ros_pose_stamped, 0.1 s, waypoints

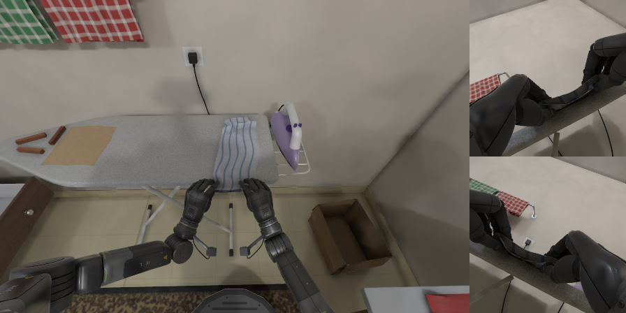R 461 -29 887, 89 42 -20, 18 9 98, 0, tips 16 42 124, 22 52 126, 3 48 126, -12 47 122, -27 49 109. L 460 69 885, 89 -41 -21, -19 9 -98, 0, tips 17 -41 125, 23 -53 126, 4 -47 126, -12 -47 122, -27 -48 110. Base. Head 0 49. Camera 67 1 1480, 66 0 -75, 0 -100 0
right_pose: {position: {x: 0.4612, y: -0.0287, z: 0.8866}, orientation: {x: 0.415, y: 0.656, z: 0.532, w: 0.339}}
right_gripper: {position: 0.0000}
right_thumb: {thumb_x: 0.0158, thumb_y: 0.0423, thumb_z: 0.1242}
right_index: {index_x: 0.0217, index_y: 0.0520, index_z: 0.1261}
right_middle: {middle_x: 0.0034, middle_y: 0.0481, middle_z: 0.1259}
right_ring: {ring_x: -0.0123, ring_y: 0.0474, ring_z: 0.1220}
right_little: {little_x: -0.0272, little_y: 0.0492, little_z: 0.1092}
left_pose: {position: {x: 0.4602, y: 0.0688, z: 0.8849}, orientation: {x: -0.418, y: 0.656, z: -0.530, w: 0.337}}
left_gripper: {position: 0.0000}
left_thumb: {thumb_x: 0.0167, thumb_y: -0.0409, thumb_z: 0.1250}
left_index: {index_x: 0.0230, index_y: -0.0527, index_z: 0.1264}
left_middle: {middle_x: 0.0040, middle_y: -0.0474, middle_z: 0.1258}
left_ring: {ring_x: -0.0122, ring_y: -0.0468, ring_z: 0.1216}
left_little: {little_x: -0.0273, little_y: -0.0485, little_z: 0.1095}
base: {forward: 0.0000, left: 0.0000, turn_left: 0.000}
head: {pan: 0.000, tilt: 0.851}

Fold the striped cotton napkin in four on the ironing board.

right_pose: {position: {x: 0.4637, y: -0.0292, z: 0.8920}, orientation: {x: 0.421, y: 0.652, z: 0.531, w: 0.340}}
right_thumb: {thumb_x: 0.0207, thumb_y: 0.0808, thumb_z: 0.1011}
right_index: {index_x: 0.0185, index_y: 0.0276, index_z: 0.1138}
right_middle: {middle_x: 0.0052, middle_y: 0.0363, middle_z: 0.1191}
right_ring: {ring_x: -0.0123, ring_y: 0.0484, ring_z: 0.1219}
right_little: {little_x: -0.0275, little_y: 0.0494, little_z: 0.1092}
left_pose: {position: {x: 0.4626, y: 0.0693, z: 0.8902}, orientation: {x: -0.416, y: 0.658, z: -0.531, w: 0.334}}
left_thumb: {thumb_x: 0.0162, thumb_y: -0.0505, thumb_z: 0.1221}
left_index: {index_x: 0.0205, index_y: -0.0428, index_z: 0.1231}
left_middle: {middle_x: 0.0045, middle_y: -0.0446, middle_z: 0.1242}
left_ring: {ring_x: -0.0124, ring_y: -0.0457, ring_z: 0.1216}
left_little: {little_x: -0.0273, little_y: -0.0492, little_z: 0.1095}
base: {forward: 0.0002, left: 0.0001, turn_left: 0.000}
head: {pan: 0.003, tilt: 0.851}
